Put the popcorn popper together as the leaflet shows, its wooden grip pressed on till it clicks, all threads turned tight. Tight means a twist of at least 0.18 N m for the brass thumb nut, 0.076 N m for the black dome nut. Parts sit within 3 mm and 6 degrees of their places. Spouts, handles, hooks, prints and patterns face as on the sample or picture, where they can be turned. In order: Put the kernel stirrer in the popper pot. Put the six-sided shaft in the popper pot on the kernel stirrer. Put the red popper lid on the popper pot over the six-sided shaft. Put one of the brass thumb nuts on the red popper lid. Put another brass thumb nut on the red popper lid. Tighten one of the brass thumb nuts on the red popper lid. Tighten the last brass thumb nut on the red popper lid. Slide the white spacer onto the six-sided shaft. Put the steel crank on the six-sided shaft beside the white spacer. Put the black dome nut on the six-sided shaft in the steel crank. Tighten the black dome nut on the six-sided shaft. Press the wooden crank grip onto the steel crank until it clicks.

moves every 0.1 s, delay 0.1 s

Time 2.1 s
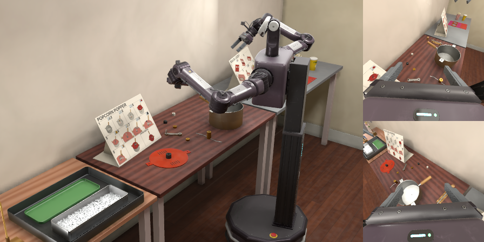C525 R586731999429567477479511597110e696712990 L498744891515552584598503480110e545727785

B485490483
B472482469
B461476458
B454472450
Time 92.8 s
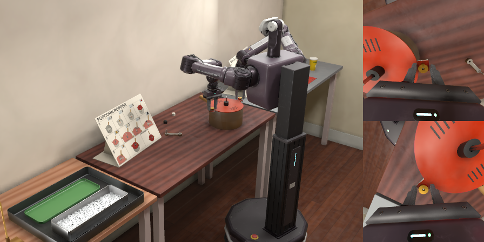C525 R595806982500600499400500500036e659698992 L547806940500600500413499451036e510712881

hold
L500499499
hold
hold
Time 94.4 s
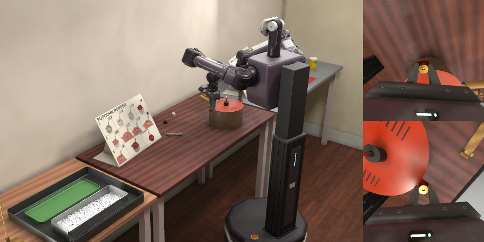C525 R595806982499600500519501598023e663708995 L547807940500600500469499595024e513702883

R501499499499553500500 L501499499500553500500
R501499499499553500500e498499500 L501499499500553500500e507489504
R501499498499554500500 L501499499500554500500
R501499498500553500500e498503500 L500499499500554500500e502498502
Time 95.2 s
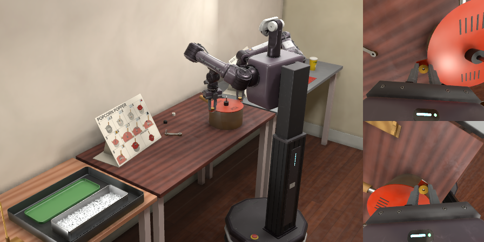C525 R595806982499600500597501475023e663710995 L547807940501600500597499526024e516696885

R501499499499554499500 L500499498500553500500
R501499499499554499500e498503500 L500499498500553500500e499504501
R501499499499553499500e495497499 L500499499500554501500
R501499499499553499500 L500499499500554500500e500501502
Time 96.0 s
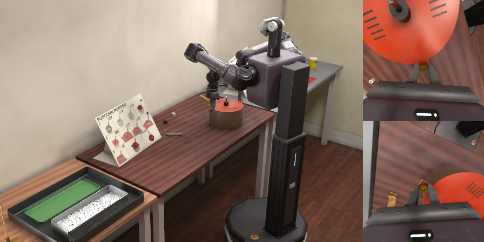C525 R595807982500600500469500405023e662710995 L547807940500600499520499402024e517696885

R501499499499550500500 L500499499500550500500
R501499499499531500500e498504500 L500499499500531500500
R501499499500511500500 L501499499500511500500
hold
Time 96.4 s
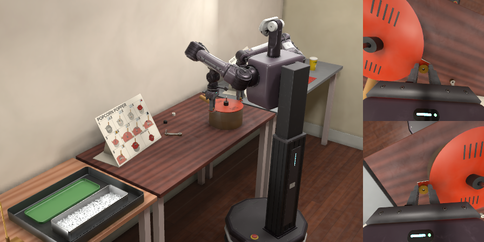C525 R595807982500600500417500444023e663712996 L547807940500600499455499411024e518694886

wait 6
R501499499500500500513 L502499499500500500512
hold
hold
hold
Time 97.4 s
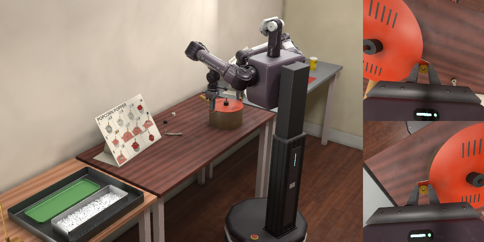C525 R595807982500600500416500445023e663712996 L547807940500600499454499411024e518694886

hold
L500499499
R500499499500488500500 L500499499500488500500
R500499499500466500500 L500499499501466500500
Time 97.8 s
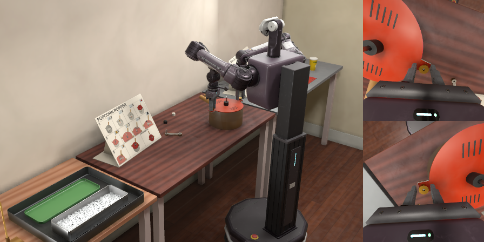C525 R595806981500600500418500443036e663712996 L547806940500600499456499410036e518694886

R500500499500451500500 L500500499501451500500
R500500499500447500500e495489498 L500500499500447500500
R501499499500447501500 L500499499500447500500
R501498499500447501500 L500499499500447500500
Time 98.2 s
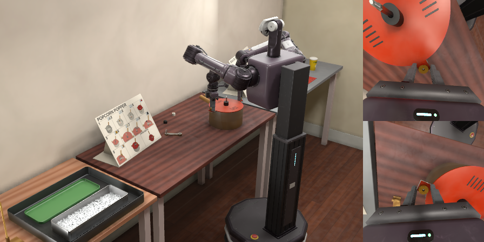C525 R595807982500600500476500403036e662709995 L547807940500600500526500403036e515699884

R501499499500446500500 L501500499500446500500e496510499
R500500499500446500500 L501500499500446500500
R500499499500447501500e494488496 L500499499500447500500
R501499499501447501500 L500499499500447500500
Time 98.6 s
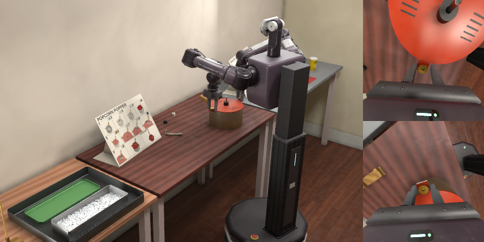C525 R595807982500600499554499416036e661706994 L547807940500600500588500453036e513704883

R501499499501446501500 L501500498500447500500
R501499499500446500500 L501500499500446500500e498509500
R500499499500447500500 L501499500500446500500
R500500500500447500500 L500499499500447500500
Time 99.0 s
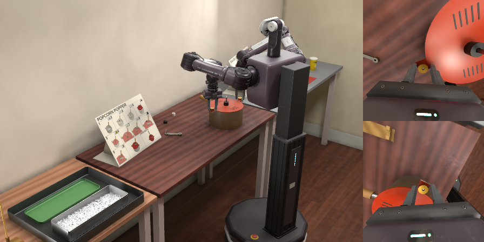C525 R595806981500600500598500482036e660701993 L547807940500600500595499532036e511708882

R500500499500446501500e497498499 L500499499500447500500e501500502
R501499499500447501500 L501500499500447500500
R502499499500447501500e500502501 L501499500500446501500e501503502
R501499499501446501500 L501500499500446500500e502497503
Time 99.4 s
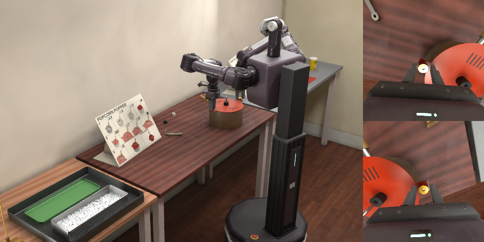C525 R595807982499600499581501559036e659698992 L547807940500600500541500591036e511710881

R500499499501446500500e498503501 L501499499500447500500
R500499499500447500500 L500499498500447500500e501501502
R501500499500447500500e499501500 L500500499500446500500e501498502
R500499499500446501500e500503501 L501499499500446500500
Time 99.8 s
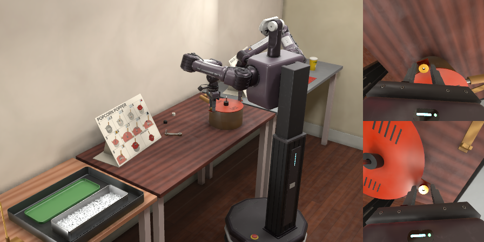C525 R595806982500600499512501599036e659698992 L547807940500600500462500592036e511710882

R501499499500447501500e499503501 L501499499500447500500e501502501
R501499499500447500500e498503501 L500499499500446500500e501498502
R501500499500447500500 L500499499500447500500
R501500499500446500500e498502500 L500500499500447500500e500503502
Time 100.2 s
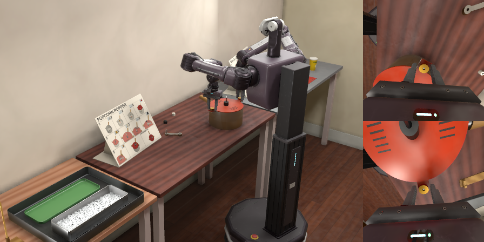C525 R595806981500600499436501577036e659699992 L547806940500600500406500535036e511709882

R500499499500446501500 L500500499500446500500e502498503
R500499500500447501500 L501499500500446500500
R501499500501459500500 L501499499500459500500
R501499499500480500500 L501500499500481500500e499502500
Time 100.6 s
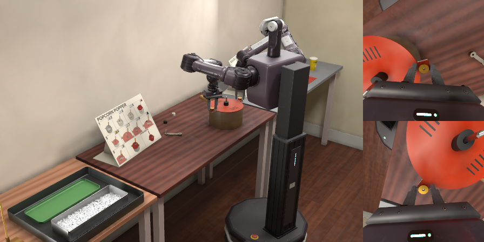C525 R595806982500600499400500508036e658698991 L547807940500600499409499458036e511710882

R500499498500495500500 L500499499500495500500
L501499499
R501500499500501500464 L501499499501500500464
hold
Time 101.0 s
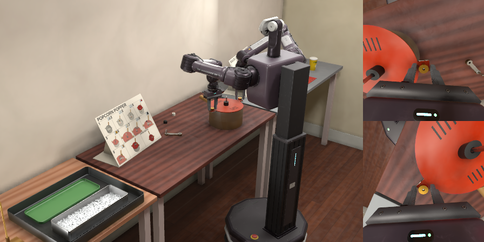C525 R595806981500600499400500498036e658696991 L547807940500600500414500449036e511711882

R501499499500500500500 L501500499500501500500
hold
hold
hold
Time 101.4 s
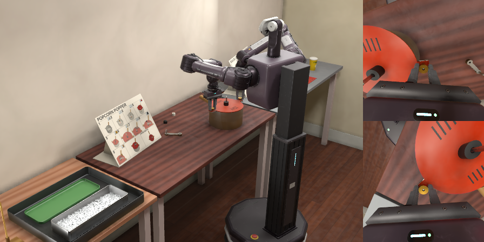C525 R595806981500600499400500498025e658696991 L547807940500600500414500449023e511711882

R501500500500512500500 L501500500500512500500
R501500500500534500500 L501500500500534500500
R501500500500549500500 L501500500500549500500e503491503
R501500500500553500500 L501500500500553500500
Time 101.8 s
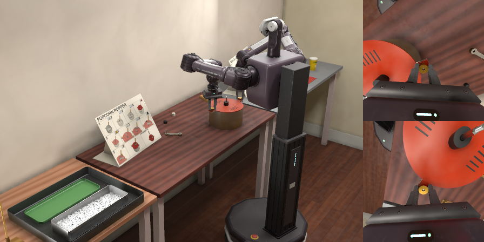C525 R595806981500600499405500531024e659698992 L547807940500600500402500481023e511710882

R501500499500554500500 L501500500500553500500
R501500499500554499500 L501500499500553500500e505488504
R501500499500553499500 L501500499500554500500
R501500499499553500500e501509502 L502500499500554500500
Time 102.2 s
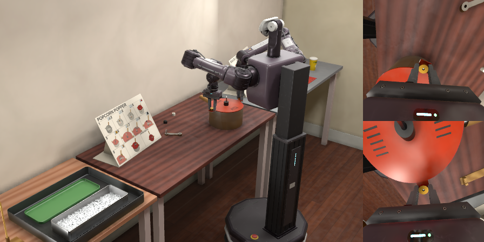C525 R595806982499600500458500591024e661704994 L547807940500600500419500558023e512705883

R501500499499554500500 L502500499500554500500
R501500499499554499500 L502500499500554500500
R501500499499553499500 L502500499500554500500e506488505
R500500498499554500500 L501500499500554500500
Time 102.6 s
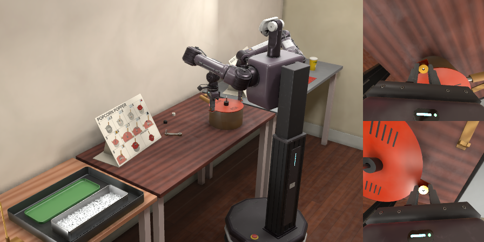C525 R595806982499600500537500593024e662708995 L547807940500600500487500599023e514701884

R500500498499554500500 L501500499500553500500
R500500498499553500500e499504500 L501500499500553500500e503496503
R500500498499553500500e497496499 L501500499500554500500
R500500498500554500500 L501500499500554500500e502499503
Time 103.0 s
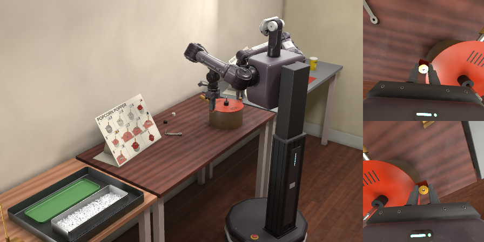C525 R595807982500600500593500536024e663711995 L547807940500600500564500577023e516696885

R500500498500554500500e497500500 L501500498500554500500e498504500
R500500498500554500500e497498500 L501500498500553500500e498504500
R500500498500553500500 L501500498500553500500e499503501
R500500498500553500500e498500500 L501500499500554500500
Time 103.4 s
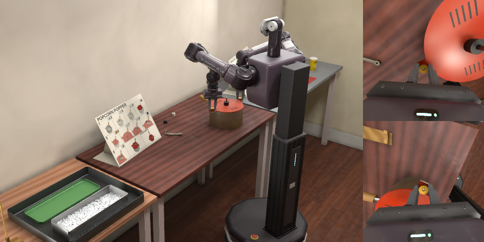C525 R595807982500600500590500456024e663710995 L547807940500600500600500506023e517696885

R500500498499554500500e496498499 L501500499500554500500e499503501
R500500499499553500500 L500500499500553500500
R500500499500553500500e497501500 L500500499500553500500e499503501
R500500499499554499500e495497499 L500500499500553500500
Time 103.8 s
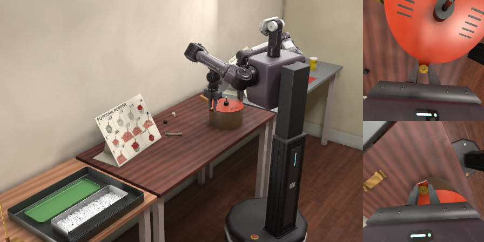C525 R596807982500600500530500405024e663711995 L547807940500600500573500431023e517696885

R500500499499554499500 L500500499500553500500e500502501
R500500499500553500500e498502500 L500500499500554500500
R500500499500553500500e498500500 L500500499500554500500
R500500499500554500500 L500500499500553500500e505493504
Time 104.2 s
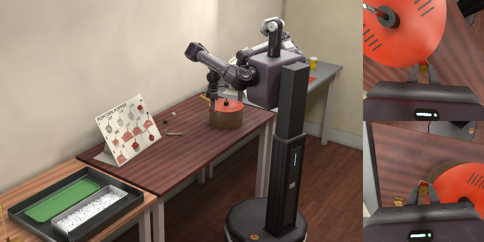C525 R596807982500600500460500408024e662710995 L547807940500600500510500400023e517696885

R500500499499542500500 L500500500500541500500
R500500499499520500500 L500500500500520500500
hold
hold
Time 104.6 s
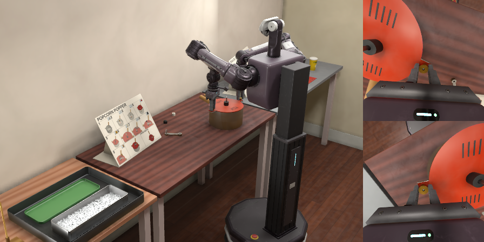C525 R595807981500600499416500446024e663712996 L547807940500600500453500412023e519693886

R500500500500500500512 L500500500500500500513
hold
hold
hold
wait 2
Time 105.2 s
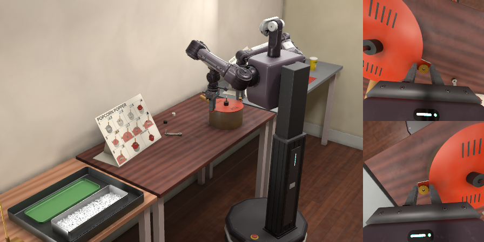C525 R595807982500600499416500446036e663712996 L547807940500600500453500412036e519693886

R501499498500496500500 L501499498500496500500
R501498498500478500500 L501498498500478500500
R500499499500459501500e496491498 L501499498500459500500
R500499499500451501500 L500500499500451500500
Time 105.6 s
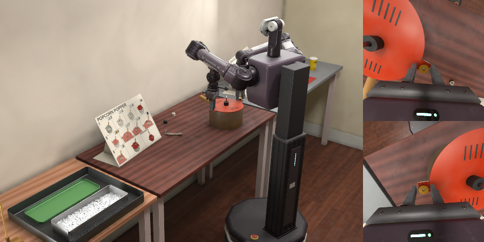C525 R595807982501600499425500434036e663712996 L547807940500600500466500406036e518694886

R500499499500449500500 L499500499500449500500
R500500499500449500500e494491498 L500500499500449500500
R501500499501449501500 L501499499500449500500
R501499498501449501500 L501499499500449500500e496508498
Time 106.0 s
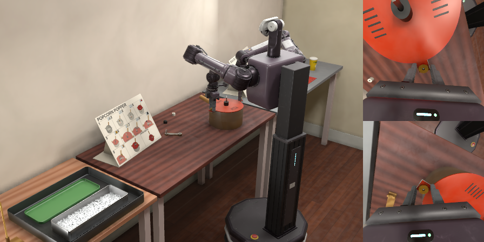C525 R595807982500600499491499400036e661707995 L547807940500600500541499409036e515699884

R501499499500449500500 L501500499500449500500
R500499499500449500500e495489497 L501499499500449501500
R500499500500449500500 L500500499500449501500
R500499499500449500500 L500500499501449500500
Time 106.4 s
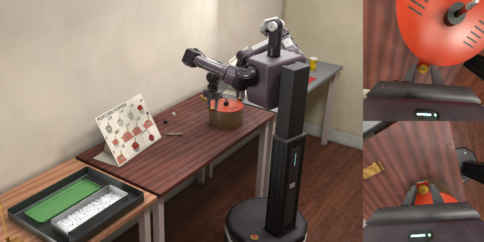C525 R595807982500600500564500423036e660703993 L547807940500600500593500464036e513703883

R501500499500449501500e495490496 L501500499500449500500
R501500499500449501500 L501499499500449500500
R501499499501449501500e497500499 L501499500500449500500
R501499499501449500500 L500500499500449500500
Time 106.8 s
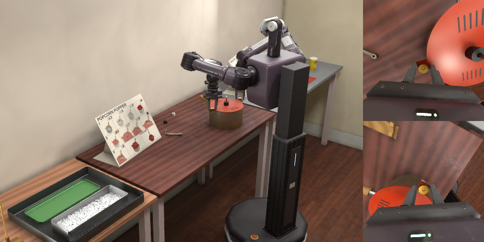C525 R595807982500600500600500490036e659698992 L547807940500600500592500540036e511709882

R501499499500449500500e499501500 L500499499500449500500e500500501
R500499499500449501500 L501499499500449500500e503495504
R501500499500449501500e499501500 L501499500500449501500
R501499499500449500500e500506502 L501500499500449500500e501501502
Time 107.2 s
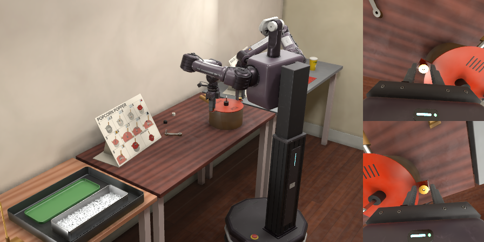C525 R595807982499600500577501563036e659698992 L547807940500600500537500593036e511710882

R501499499500449500500 L500500499500449500500e501499502
R500499499500449500500e498502501 L500499499500449500500
R500500499500449501500 L501499499500449500500e501499502
R501500499500449501500e499503500 L501500499500449500500e501497502
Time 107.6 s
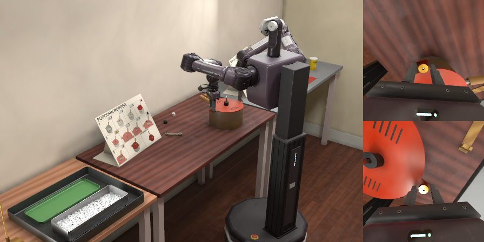C525 R595806982500600499511501599036e659699992 L547807940500600500461500592036e511710882

R501499499500449500500e498503501 L501499499500449500500
R501499499500449500500 L500499499500449500500e501501502
R500499499500449501500e498502500 L500499499500449500500e502497502
R500499499500448501500 L500499499500449500500
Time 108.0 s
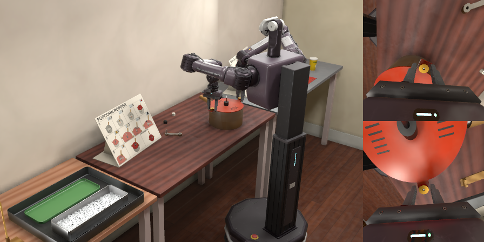C525 R595807981500600499438501578036e659698992 L547807940500600500407500538036e511710882

R501500500500452500500 L501500499500452500500
R501499499501471500500 L501500499500470500500
R500499499500490500500
hold
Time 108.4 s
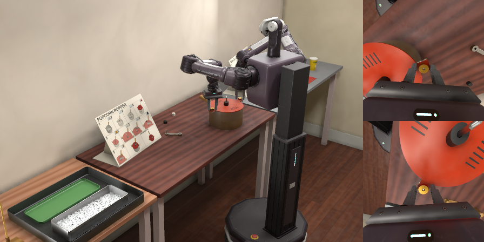C525 R595807982500600499403500525036e658697991 L547807940500600500403500474036e510712882

R501500499500500500464 L501499499500500500464
hold
hold
hold
